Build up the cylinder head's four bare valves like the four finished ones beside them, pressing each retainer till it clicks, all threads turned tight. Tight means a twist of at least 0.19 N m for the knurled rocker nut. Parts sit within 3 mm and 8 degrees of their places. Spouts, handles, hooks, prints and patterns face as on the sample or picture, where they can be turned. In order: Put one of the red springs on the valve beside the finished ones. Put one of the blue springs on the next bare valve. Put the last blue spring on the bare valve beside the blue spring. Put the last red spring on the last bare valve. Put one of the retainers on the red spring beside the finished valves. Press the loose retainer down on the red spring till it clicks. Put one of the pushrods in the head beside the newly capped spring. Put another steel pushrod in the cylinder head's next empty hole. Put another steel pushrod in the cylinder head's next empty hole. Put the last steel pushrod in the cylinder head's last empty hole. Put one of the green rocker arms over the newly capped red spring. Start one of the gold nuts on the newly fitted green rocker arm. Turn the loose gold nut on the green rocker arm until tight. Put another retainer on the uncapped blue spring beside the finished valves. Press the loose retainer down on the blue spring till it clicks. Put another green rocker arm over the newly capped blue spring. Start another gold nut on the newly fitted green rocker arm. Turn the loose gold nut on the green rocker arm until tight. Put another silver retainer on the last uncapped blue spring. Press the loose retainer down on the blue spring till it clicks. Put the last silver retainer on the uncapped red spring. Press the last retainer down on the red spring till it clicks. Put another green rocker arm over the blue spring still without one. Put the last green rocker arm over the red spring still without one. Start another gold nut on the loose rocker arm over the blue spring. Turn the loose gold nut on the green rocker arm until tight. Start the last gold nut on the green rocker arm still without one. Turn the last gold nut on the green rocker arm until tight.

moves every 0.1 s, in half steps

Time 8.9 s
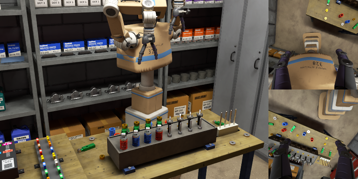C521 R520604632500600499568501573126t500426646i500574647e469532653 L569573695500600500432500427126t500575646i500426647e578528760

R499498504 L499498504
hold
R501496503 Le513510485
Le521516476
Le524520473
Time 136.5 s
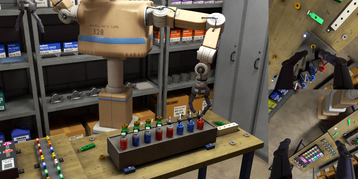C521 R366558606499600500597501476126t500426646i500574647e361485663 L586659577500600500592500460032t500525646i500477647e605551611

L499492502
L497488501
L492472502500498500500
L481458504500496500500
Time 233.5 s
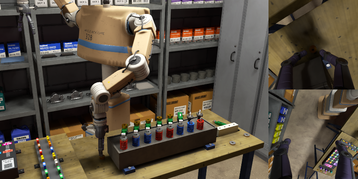C521 R346566647499600500578501438126t500426646i500574647e365492700 L463688526500600500497500600035t500526646i500475646e506588541

hold
hold
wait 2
L504498501
hold
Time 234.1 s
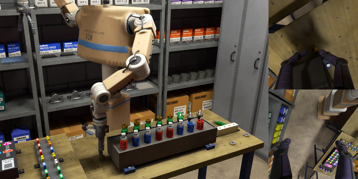C521 R346566647500600500578501438126t500426646i500574647e365492700 L463688526500600500497500600035t500526646i500475646e506588541

hold
hold
L502512501
L502526501
L502528501
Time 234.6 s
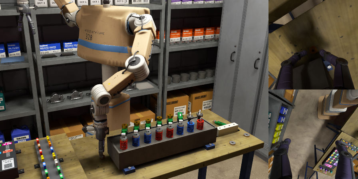C521 R346566647499600500578501438126t500426646i500574647e365492700 L463690526500600500497500600035t500526646i500475646e505590542

L500522500
L502512501
hold
hold
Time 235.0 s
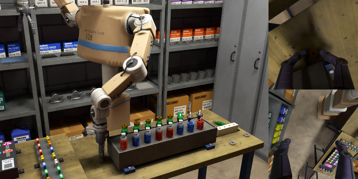C521 R346566647499600500578501438126t500426646i500574647e365492700 L463695526500600500497500600035t500526646i500475646e503592544

hold
Lt500496500i500504500
hold
Lt500496500i500504500
Lt500496500i500504500
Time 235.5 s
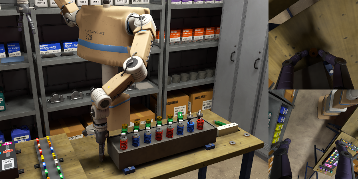C521 R346566647500600500578501438126t500426646i500574647e365492700 L463695526500600500497500600027t500522646i500478646e503592544

Lt500496500i500504500
Lt500496500i500504500
Lt500501500i500499500
Lt500493497i500511496
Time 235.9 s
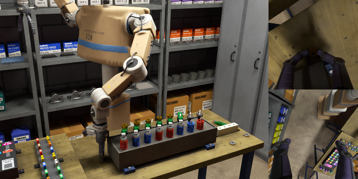C521 R346566647499600500578501438126t500426646i500574647e365492700 L463694526500600500497500600023t500520646i500480646e503592544

Lt500484493i500523490
Lt500479491i500530486
L501482503
L501458503500502500500e509476484
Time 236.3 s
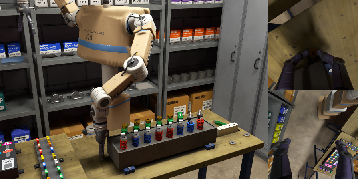C521 R346566647500600500578501438126t500426646i500574647e365492700 L463692526500600500497500600019t500518645i500482645e504591543

L502430501500506500500e518462474
L502404501500508500500e523454470
L503390502500514500500e525446471
L502384501501520498500e515442474
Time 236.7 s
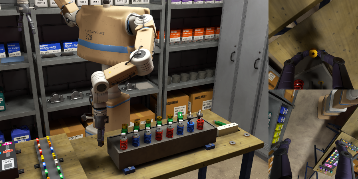C521 R346565647499600500578501438126t500426646i500574647e365492700 L463672526499600499506501600019t500518645i500482645e510581537

L503388502501524498500e508432474
L507396505501526498500e505418475
L528410509501524498500e524418480
L556420517501520498500e551422486
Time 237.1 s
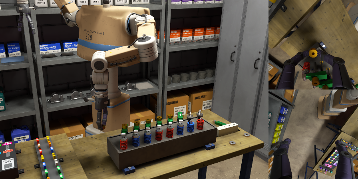C521 R346566647500600500578501438126t500426646i500574647e365492700 L467652527500600499523501597018t500518645i500482645e515566532

L582436525501514498500e569430494
L598450531503508499500e583440504
L604462533e593458513
Re502500494 L605470534503498499500e597468525
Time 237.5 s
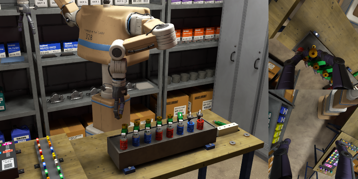C521 R346566647500600500578501438126t500426646i500574647e365492700 L487643533500600499528501596018t500518645i500482645e533553533

L607478535501494498500e600482535
L607482535501488498500e602498546
L612486536501482498500e607508559
L607488535501478498500
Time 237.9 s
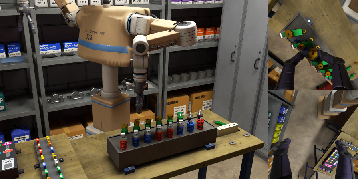C521 R346565647500600500578501438126t500426646i500574647e365492700 L511639540500600500518500598018t500518645i500482645e557552544

L605492534501474498500
L605496534500468500500
L604500535500464500500e582508603
L606504537501460498500e568488605
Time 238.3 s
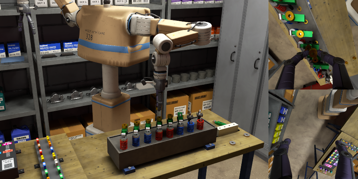C521 R346565647500600500578501438126t500426646i500574647e365492700 L533639547499600500493500600018t500518645i500482645e577555565

Re497500498 L601506533501460498500e549468595
L592508529501464498500e534456582
L582512525499470497500e522458566
L566514521498478499500e514476553
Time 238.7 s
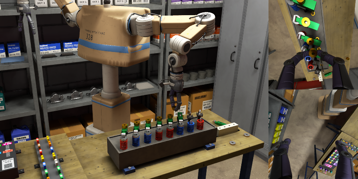C521 R346565647499600500578501438126t500426646i500574647e365492700 L552642553500600500469500595018t500518645i500482645e585547583

L549518517498484499500e510490538
L534522514498490499500
L520518509
hold
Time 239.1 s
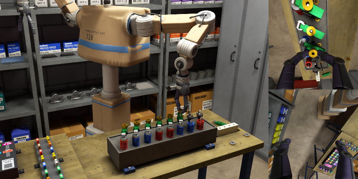C521 R346565647499600500578501438126t500426646i500574647e365492700 L559647554500600500463500593018t500518645i500482645e587546588

L502498504500500500500
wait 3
L498498503
L495498504
hold
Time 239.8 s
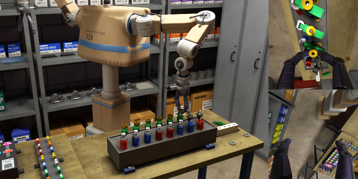C521 R346565647499600500578501438126t500426646i500574647e365492700 L558647555500600500463500593018t500518645i500482645e587546588

hold
hold
L501500503
L502506504
L502510504
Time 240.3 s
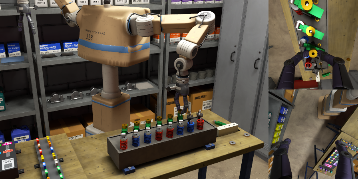C521 R346565647499600500578501438126t500426646i500574647e365492700 L558648555500600500463500593018t500518645i500482645e587547588

L501510503
L499506502
hold
hold
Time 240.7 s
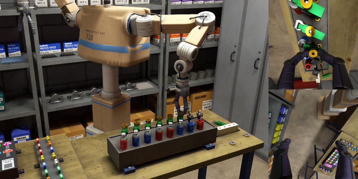C521 R346565647499600500578501438126t500426646i500574647e365492700 L558650555500600500463500593018t500518645i500483645e587547587

L499498504499532502500t500481492i500527487
L501498503499568502500t500483493i500525489
L501498503500592500500t500484493i500524489e499496497
L501498503500606500500t500485494i500523490
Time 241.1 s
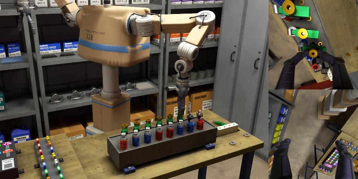C521 R346565647499600500578501438126t500426646i500574647e365492700 L558650555500600500505500600019t500518645i500482645e586546587

L501498503500610500500i500522491e497494493
L501498503500614500500
L499498502500612500500t500486494i500521491e497498493
L499498502500616500500
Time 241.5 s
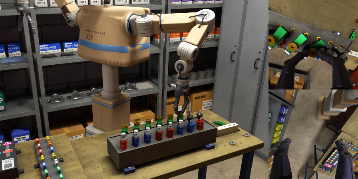C521 R346566647499600500578501438126t500426646i500574647e365492700 L558650555500600500576500565019t500518645i500482646e586545586

L499498502500614500500
L499498502500614500500e499492494
L499498502500612500500
L499498504498614499500e500496500
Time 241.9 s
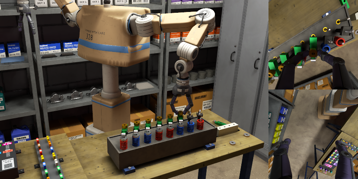C521 R346565647499600500578501438126t500426646i500574647e365492700 L558650555500600500599500487019t500518645i500482646e585543584

L499498504497614501500
L499498502500612500500t500486495i500520492
L499496502500612500500e497494493
L498496503500612500500
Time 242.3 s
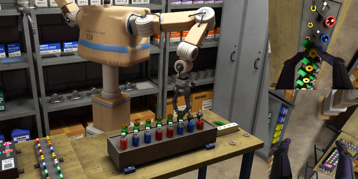C521 R346565647499600500578501438126t500426646i500574647e365492700 L558650555500600500557500418019t500518645i500482646e585542584

L498496503500614500500
L499496504500612500500e500496500
L499496504499614502500
L499496504500612500500
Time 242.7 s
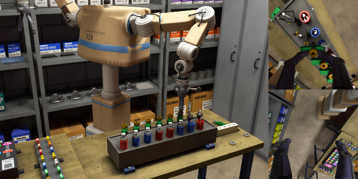C521 R346565646499600501578501438126t500426646i500574647e365492700 L558650555499600500478500403019t500518645i500482646e585541583

L498496503498614499500
L498498503500612500500e499496497
L499496504500614500500
L499496504500612500500
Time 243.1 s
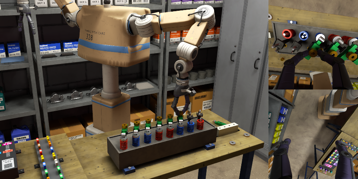C521 R346565647499600500578501438126t500426646i500574647e365492700 L558650555500600500412500452019t500518645i500482646e584539582

L499498504500612500500e499496497
L499496504499606502500
L499496504499574502500
L501498503500540500500
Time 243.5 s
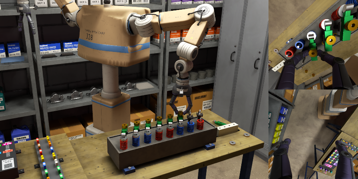C521 R346565647499600500578501438126t500426646i500574647e365492700 L558650555500600500402500521019t500518645i500482646e584538581

L501496503500524500500
L499496504500518500500
L499498504500518500500
L501496503500520500500
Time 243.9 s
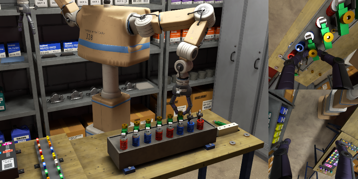C521 R346565647499600500578501438126t500426646i500574647e365492700 L558650555500600500407500536019t500517645i500482646e583538581

L501496503500518500500
L499498504500518500500
L499496504500520500500
L501496503498520499500e496492495
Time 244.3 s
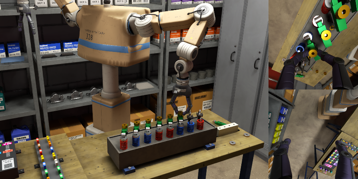C521 R346565647499600500578501438126t500426646i500574647e365492700 L558650555500600500412500547019t500518645i500482646e583538580

L503496502498518499500e478464468
L501496503500516500500e466452450
L498498503
hold
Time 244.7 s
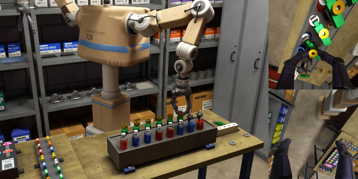C521 R346566646499600500578501438126t500426646i500574647e365492700 L558650555500600500419500558019t500518646i500482646e579531573

hold
hold
Lt500491497i500513496
L501496503500496500500t500499499i500502499
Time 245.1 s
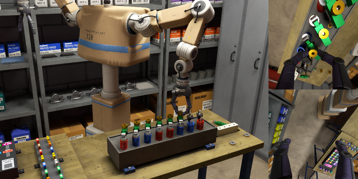C521 R346565647499600500578501438126t500426646i500574647e365492700 L558650555500600500418500558019t500518646i500482646e579531574

L501496503500482500500t500502500i500499500
L501498503500464500500t500504500i500497500
L501498503500432500500i500497500
L501498503500400500500
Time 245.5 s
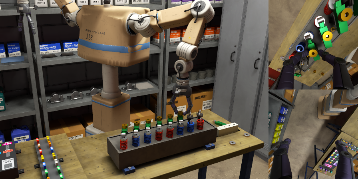C521 R346565647499600500578501438126t500426646i500574647e365492700 L558650555500600500405500533026t500522646i500479646e579531574

L501496503500386500500t500502500
L501496503500382500500i500499500
L499496502500382500500i500499500
L499498502498384499500
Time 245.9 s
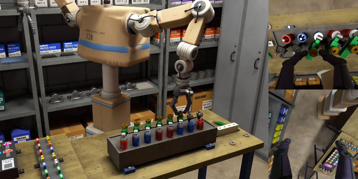C521 R346565647499600500578501438126t500426646i500574647e365492700 L558650555499600500413500451029t500523646i500477646e579531574

L498498503498382499500e504508505
L499498504500384500500
L501496503500382500500
L501496503500382500500e504508505
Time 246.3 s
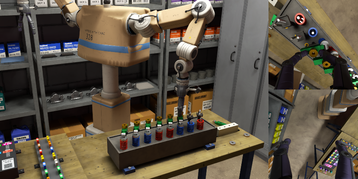C521 R346565647499600500578501438126t500426646i500574647e365492700 L558650555500600500482500402030t500524646i500477646e580532575

L498498503500384500500
L501498503500382500500
L499498502500382500500
L499496502500380500500e504508505
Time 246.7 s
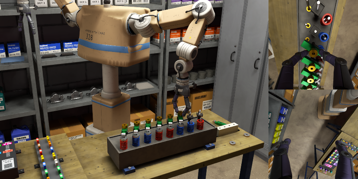C521 R346565647499600500578501438126t500426646i500574647e365492700 L558650555500600500564500423030t500524646i500477646e581533576

L499496502500384500500
L501496503500382500500
L501498503500384500500
L501498503500382500500e504508505
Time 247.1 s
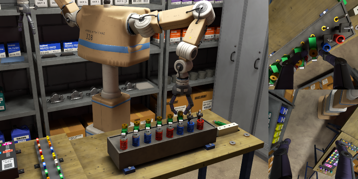C521 R346565647499600500578501438126t500426646i500574647e365492700 L558650555500600500600500498030t500524646i500477646e581534577

L501498503500382500500
L501496503500382500500
L501496503500382500500e506506509
L499498502500380500500
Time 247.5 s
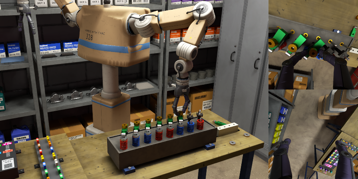C521 R346565647499600500578501438126t500426646i500574647e365492700 L558649555500600500567500575030t500524646i500477646e582536579

L499498502500380500500
L501498503500382500500
L501496503500384500500
L501496503500390500500e506508512
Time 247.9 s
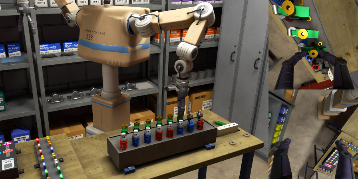C521 R346565647499600500578501438126t500426646i500574647e365492700 L558650555500600500486500599030t500524646i500477646e583537579

L501496503498430499500
L501498503498474499500
hold
hold
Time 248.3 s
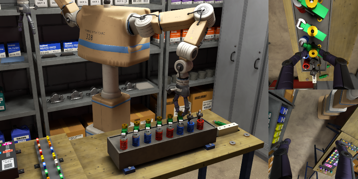C521 R346565647499600500578501438126t500426646i500574647e365492700 L558650555500600500455500590030t500524646i500477646e583538580

Lt500496500i500505500
L501496503500502500500
L499496504500504500500t500496500
L499498504500508500500t500496500i500505500
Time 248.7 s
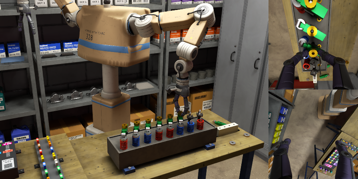C521 R346565647499600500578501438126t500426646i500574647e365492700 L558650555500600500457500590023t500520646i500480647e583538580

L499498502500524500500t500498499i500505498
L499498502500546500500t500493497i500513495
L501498503499578502500t500487495i500521491
L499496504499602502500t500486494i500521491
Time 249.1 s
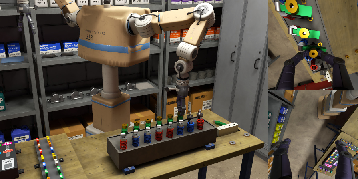C521 R346565646499600500578501438126t500426646i500574647e365492700 L558650555499600500499500600019t500519645i500483646e583537580

L499496504500614500500t500486494i500521491
L499496504500618500500e498498496
L499496502500618500500t500486495
L499496502498616499500
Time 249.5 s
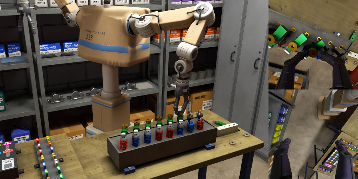C521 R346565647499600500578501438126t500426646i500574647e365492700 L558650555500600500575500566019t500518645i500483646e582536579

L499496502498620499500
L498496503500618500500
L499496502500618500500e500498500
L501496503500616500500
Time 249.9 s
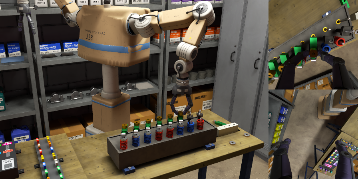C521 R346565646499600500578501438126t500426646i500574647e365492700 L558650555500600500599500486019t500518645i500483646e581535577

L499496504500618500500
L499496504500618500500
L499496502500618500500
L499496502499618502500e498496499
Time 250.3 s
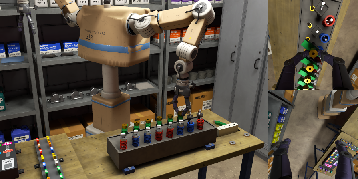C521 R346565646499600500578501438126t500426646i500574647e365492700 L558650555500600500554500416019t500518645i500483646e580534576

L499496504499618502500
L499496504500620500500
L498496503498618499500
L498496503500616500500e498498496
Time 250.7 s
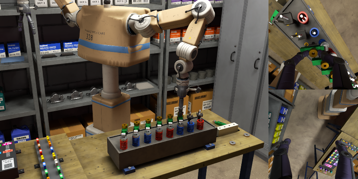C521 R346565646499600500578501438126t500426646i500574647e365492700 L558650555500600500471500404019t500518645i500483646e580533575

L499496504500618500500
L499496504499618502500
L499496504499618502500
L499496502500618500500e498498496
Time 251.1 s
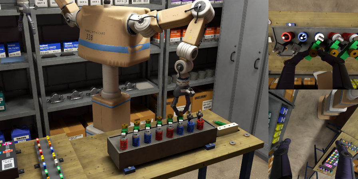C521 R346565647499600500578501438126t500426646i500574647e365492700 L558650555499600500408500460019t500518645i500483646e579531574

L499496502500616500500
L499496504500612500500
L499496504498576499500
L499496504500540500500
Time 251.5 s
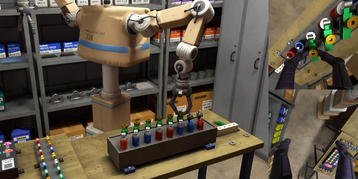C521 R346565646499600500578501438126t500426646i500574647e365492700 L558650555500600500403500526019t500518645i500482646e578531573

L501496503500522500500
L501496503500518500500
L499496504500518500500
L499496504500518500500
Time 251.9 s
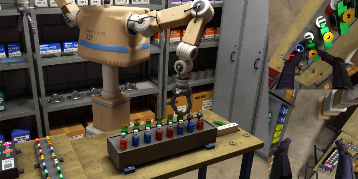C521 R346565647499600500578501438126t500426646i500574647e365492700 L558650555500600500408500539019t500518645i500482646e578531573

L501496503500518500500
L501496503499518502500
L499496504499518502500
L499496504498518499500
